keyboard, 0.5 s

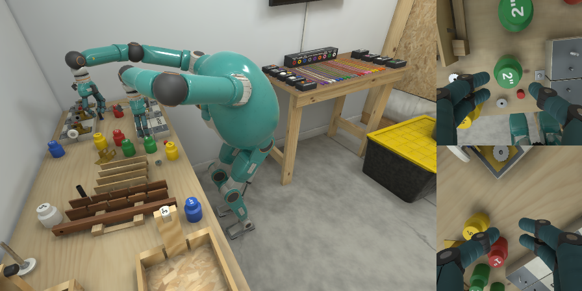R -601 441 960, 0 100 0, 29 0 96, 24, tips 0 -21 146, 12 20 147, -12 20 147. L -344 476 823, -1 100 0, -22 0 98, 48, tips 0 33 146, 12 -32 147, -12 -32 146. Base. Camera 1443, -4 57 82, 100 7 0

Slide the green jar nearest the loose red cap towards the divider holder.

R> x1 L> d1 f23
